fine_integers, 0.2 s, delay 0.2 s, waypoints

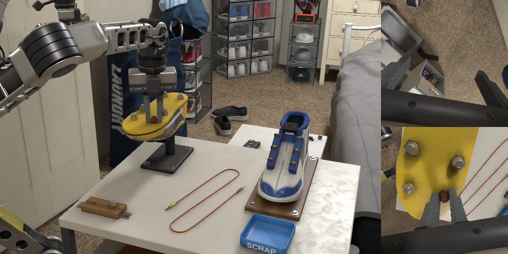R 472 -153 189, 0 0 -100, 99 -12 0, 17. L 294 370 259, 0 0 -100, 0 100 0, 110. Base. Camera 283 -1210 633, 24 88 -40, 97 -26 -1
47233,-15335,18906,23500,20828,-82,1687,29396,36958,25874,-12,31404,15,11000,0,0,0

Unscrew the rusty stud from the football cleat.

47172,-15309,18942,20431,23827,-63,0,29281,37050,25895,-12,31401,15,11000,-10,-17,9
